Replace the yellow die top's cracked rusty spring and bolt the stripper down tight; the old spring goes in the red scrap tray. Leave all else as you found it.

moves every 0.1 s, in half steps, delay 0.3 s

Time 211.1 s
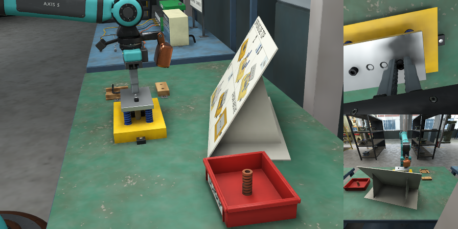C522 R466593528500600500504500600012

R497498499498644501500
R497498500500644500500
R497498500500644500500
R497498501500644500500
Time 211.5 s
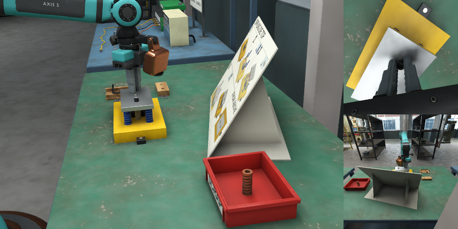C522 R466593528500600500577500564012

R498498501499644502500
R498498500500644502500
R498498500500644500500
R498498501500644500500
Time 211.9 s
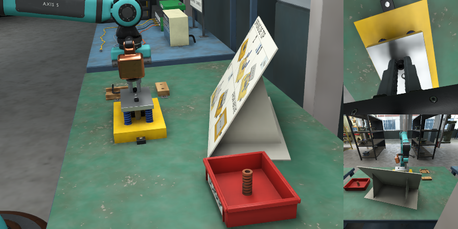C522 R466593528501600500599499486012

R498498501500636500500
R497498500500598500500
hold
hold
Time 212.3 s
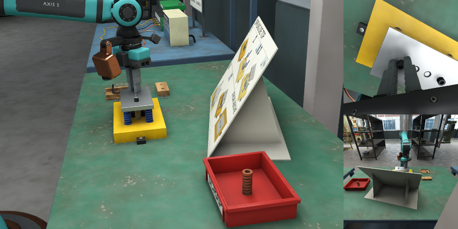C522 R466593528500600499557499418012

R497498501502504501500
hold
hold
hold
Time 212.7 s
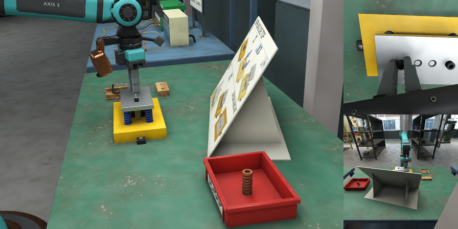C522 R466593528500600499537500407012

R497498501501454498510
R497496501501408498507
R497496501500368500500
R498496499500358500500
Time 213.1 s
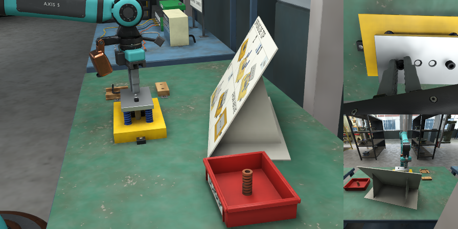C522 R466593528500600500540500408012

R499498499500356500500
R497498499500356500500
R497498499499356498500
R498498500500356498500
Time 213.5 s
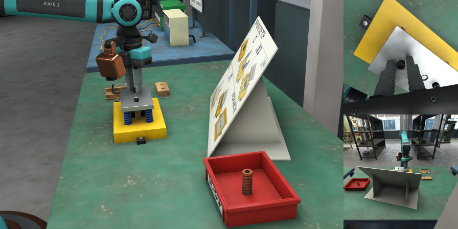C522 R466593528500600500593500463019

R498498500500356498500
R498498501500356500500
R497496501500356500500
R497496500500356500500
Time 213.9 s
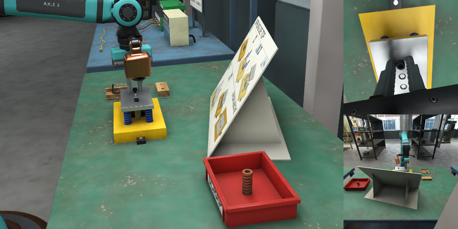C522 R466593528500600500590500544019

R497496500500356500500
R497498499500356500500
R498498501500356500500
R498498500502356500500
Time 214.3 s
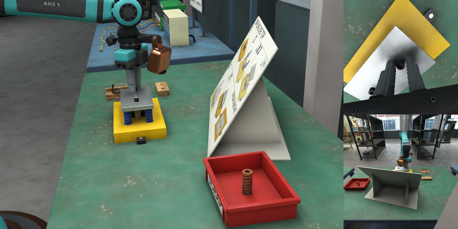C522 R466593528500600500528500596019

R498498500502356500500
R498498499500356500500
R498498499500356500500
R497496500500356500500
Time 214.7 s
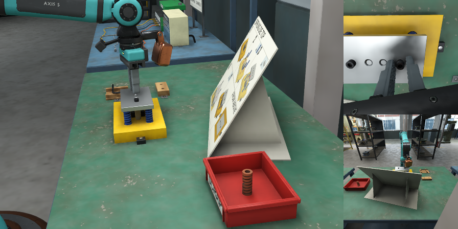C522 R466593528500600500448500585019

R497496499500356500500
R498496501500356500500
R498498500500356500500
R498498500500356500500
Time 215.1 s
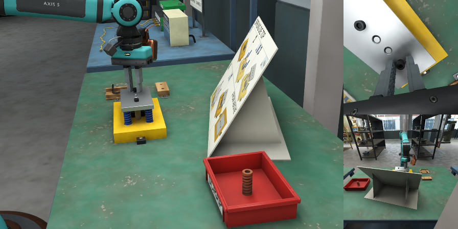C522 R466593528500600500402500519019

R498498500500356500500
R498496499500356500500
R497498500499356502500
R497498500498364501500
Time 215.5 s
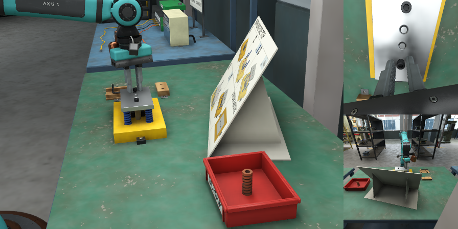C522 R466593528501600500420500440019

R498498501498402501500
R498498501500446500500
hold
hold
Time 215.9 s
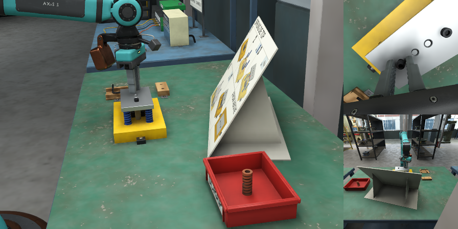C522 R466593528500600500484500401019

hold
hold
R498496500500546500481
R498496500500594500500
R498498500500632500500
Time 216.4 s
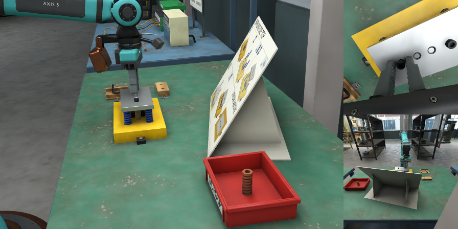C522 R466593528500600500493500400019

R498498501500642500500
R497496499500644500500
R497496500500644500500
R497496500501644498500
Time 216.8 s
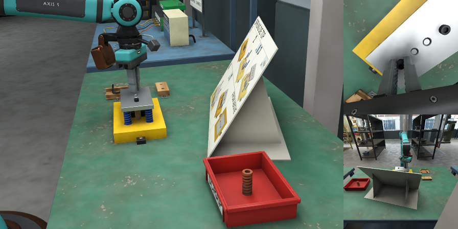C522 R466593528500600500445500416012

R497496501501644498500
R498498499501644498500
R498498500500644500500
R498498500500644500500
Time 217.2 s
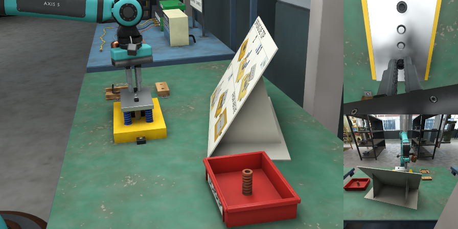C522 R466593528500600500401500484012

R497498499500644500500
R497498499499644498500
R497498500499644499500
R497498501498644499500
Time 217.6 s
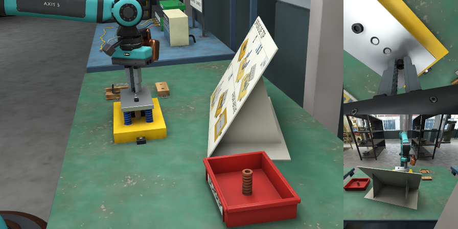C522 R466593528500600500422500562012

R496498500500644500500
R496498499500644500500
R496496500500644500500
R496496501500644500500
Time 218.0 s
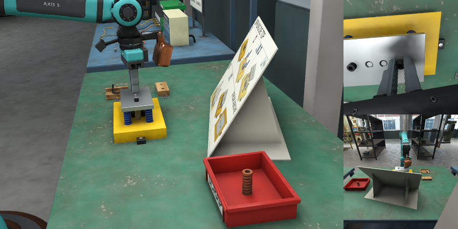C522 R466593528500600500494500600012

R496496500500644500500
R497498500500644500500
R497498500500644500500
R497498501499644502500
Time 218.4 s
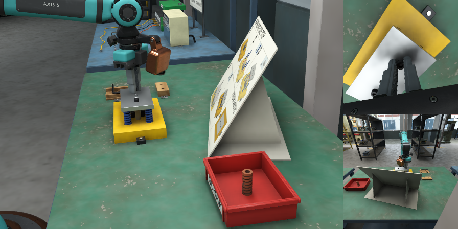C522 R466593528500600500570500572012

R498498501499644502500
R498498502500644500500
R498498500500644500500
R498498501500644500500
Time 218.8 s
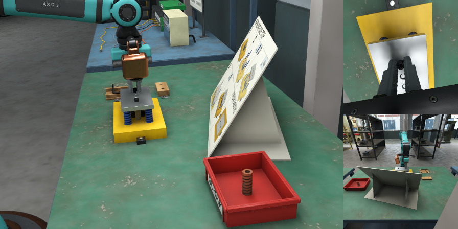C522 R466593528500600500600500497012

R498498501500636500500
R497498500500598500500
hold
R497496501502518501500
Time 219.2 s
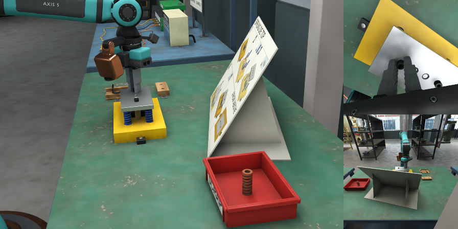C522 R466593528500600499565499424012

hold
hold
hold
R497496501501454498510
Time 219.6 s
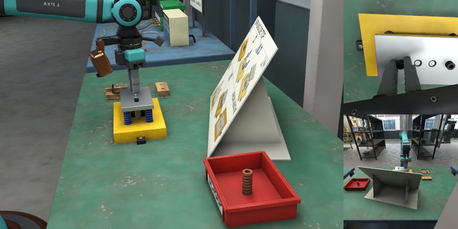C522 R466593528500600500537500407012

R497496501501408498507
R497496501500368500500
R498498499500358500500
R499498499500356500500
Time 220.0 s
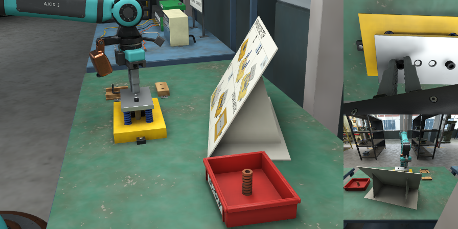C522 R466593528500600500547500412022

R497498499500356500500
R498498501499356498500
R498498500500356498500
R498498500500356498500
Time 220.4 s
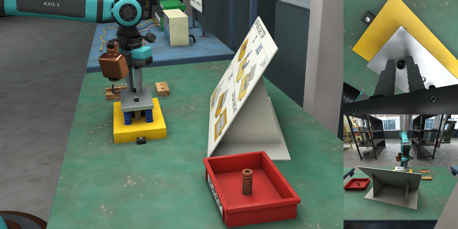C522 R466593528500600500596500473019

R496498499500356500500
R497498501500356500500
R497496500500356500500
R498496501500356500500
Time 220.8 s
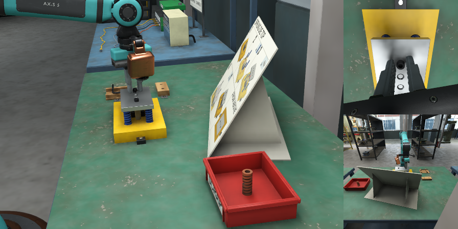C522 R466593528500600500585500553019

R497496499500356500500
R498498501500356500500
R498498500500356500500
R498498500500356500500
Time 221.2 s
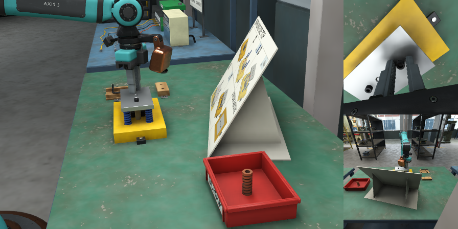C522 R466593528500600500518500598019

R498498499502356501500
R498498499502356501500
R497498500500356500500
R497498499500356500500
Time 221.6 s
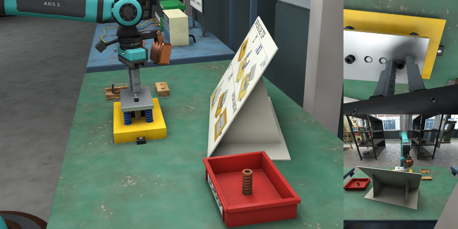C522 R466593528500600499439501580019

R497496499500356500500
R498496500500356500500
R498496500500356500500
R498498502500356500500
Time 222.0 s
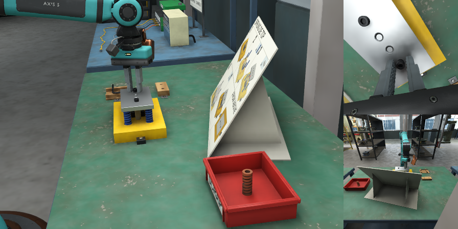C522 R466593528500600499400500509019

R497498501500356500500
R497498500499356502500
R497496500498364501500
R497496499500402500500
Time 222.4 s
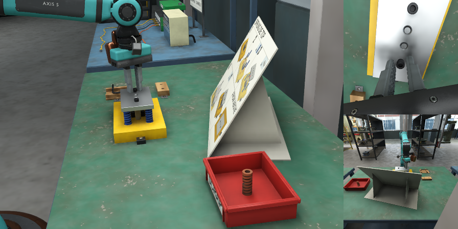C522 R466593528501600500427500432019

R498498501500446500500
R498498500
hold
hold
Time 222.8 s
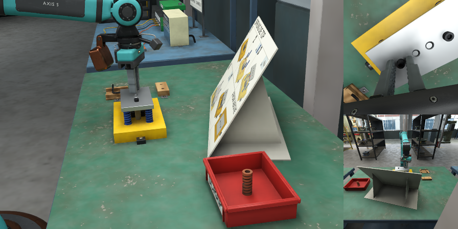C522 R466593528500600500489500401019

hold
R498498500500548500481
R498498500500594500500
R498498500500632500500
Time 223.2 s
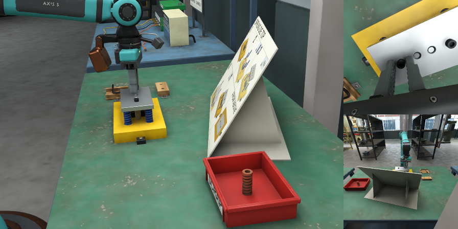C522 R466593528500600500493500400019

R498498501500642500500
R497498499500644500500
R497498500502644499500
R498498499501644498500
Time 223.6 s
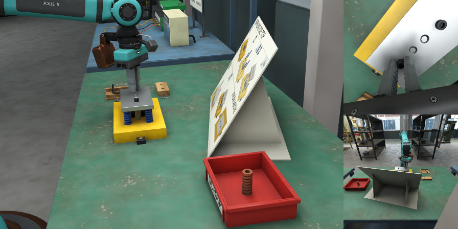C522 R466593528500600500437500423012

R498498499501644498500
R498498499500644500500
R498498500500644500500
R498498498500644500500
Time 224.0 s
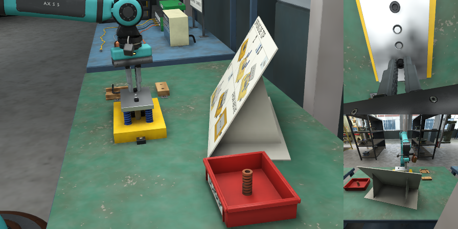C522 R466593528500600500400500495012

R497498499499644498500
R497498499499644498500
R497498500499644499500
R496498499500644500500
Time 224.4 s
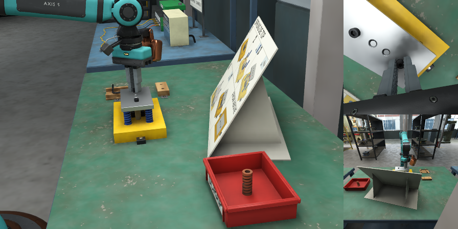C522 R466593528500600500429500570012

R496498500500644500500
R496498499500644500500
R496498500500644500500
R496498501500644500500
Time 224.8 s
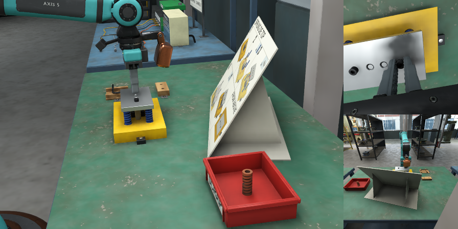C522 R466593528500600500504500600012

R496498500500644500500
R496498501498644501500
R497498500499644502500
R497498501501644503500
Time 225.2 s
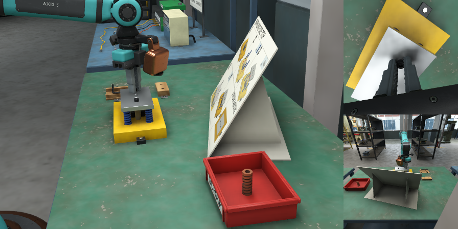C522 R466593528501600500577499564012

R498498501502644501500
R498498502500644500500
R498498500500644500500
R498498501500644500500
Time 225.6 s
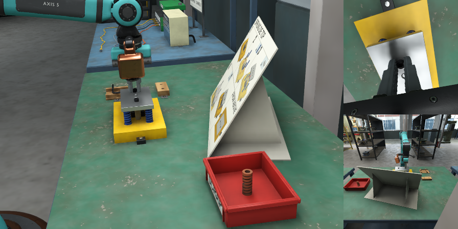C522 R466593528500600500599500486012

R498498501502636499500
R499498501500598500500
hold
hold
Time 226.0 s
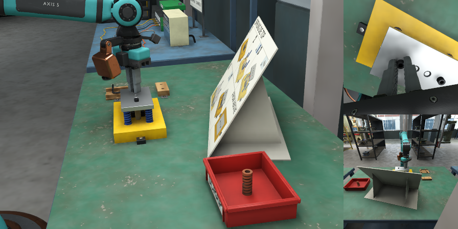C522 R466593528500600500557500418012

hold
hold
R497498501503454499510
R497498501503408499507
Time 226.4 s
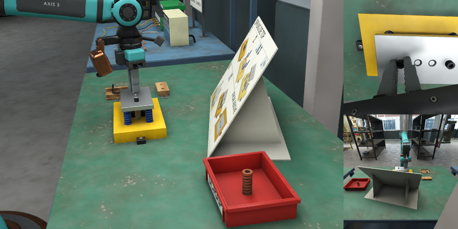C522 R466593528500600499537499407012

R497498501500368500500
R498496499500358500500
R497496500500356500500
R497498499500356500500
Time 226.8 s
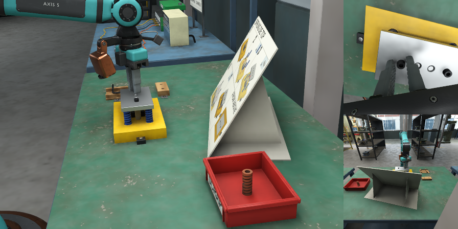C522 R466593528500600500570500428019

R498498501499356498500
R498498500500356498500
R498496500500356498500
R498498500500356500500
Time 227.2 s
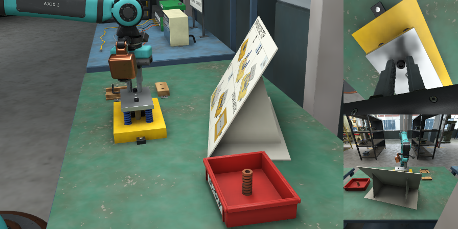C522 R466593528500600500600500504019

R498498499500356500500
R497498500500356500500
R497496500500356500500
R497496499500356500500
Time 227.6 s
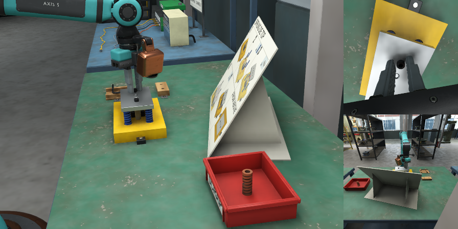C522 R466593528500600500565500576019

R498498501500356500500
R498498500500356500500
R498498500502356500500
R498496499502356501500
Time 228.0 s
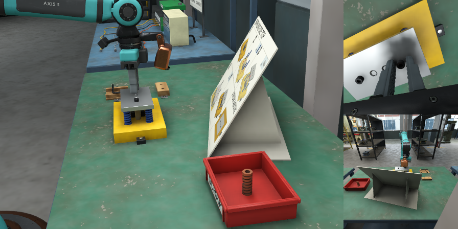C522 R466593528500600499487501599019

R498498499500356500500
R497498500500356500500
R497498500500356500500
R498496501500356500500
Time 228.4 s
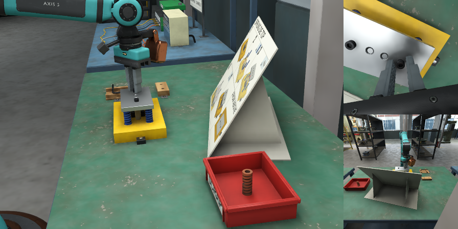C522 R466593528500600500418500557019

R498496500500356500500
R498498500500356500500
R498498500500356500500
R498498499500356500500
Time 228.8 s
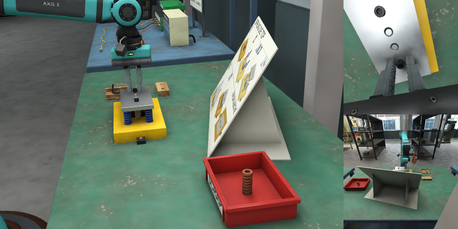C522 R466593528500600500403500478019

R497496500499356502500
R497496500498362501500
R498498501498402501500
R498498501500446500500
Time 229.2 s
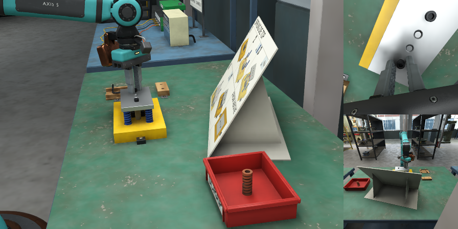C522 R466593528501600500451500413019

hold
hold
hold
hold
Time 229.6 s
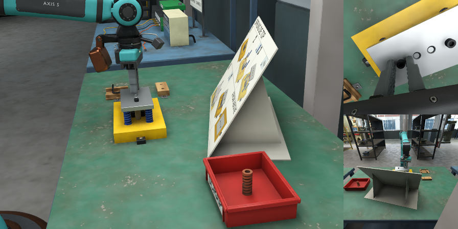C522 R466593528500600500493500400019

R498498500500548500481
R498498500500594500500
R498498500500632500500
R498498501500642500500
R497498499500644500500
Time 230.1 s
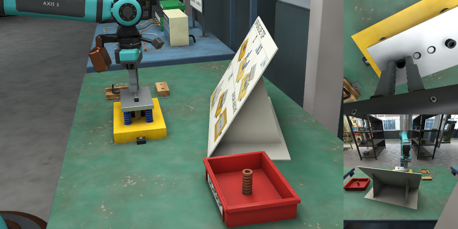C522 R466593528500600500481500402012

R497498500500644500500
R497498500501644498500
R498498499501644498500
R498498499501644498500
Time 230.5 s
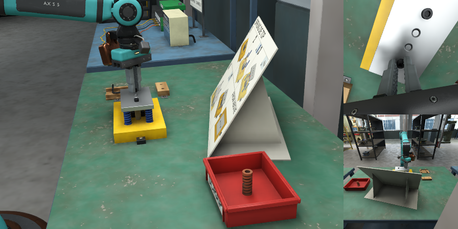C522 R466593528500600500416500446012

R498498500500644500500
R498498500500644500500
R497498499500644500500
R497498499499644498500
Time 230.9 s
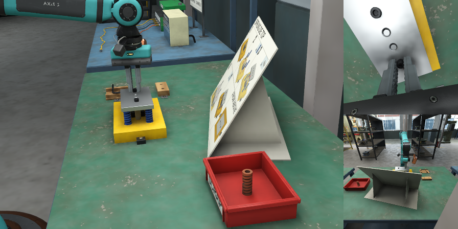C522 R466593528500600500403500526012

R497498500499644499500
R497498501500644500500
R496498500500644500500
R496498499500644500500
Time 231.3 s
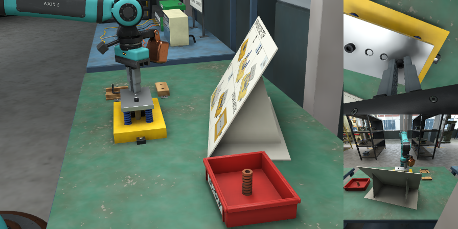C522 R466593528500600500454500589012

R496498500500644500500
R496498501500644500500
R496498500500644500500
R497498500500644500500
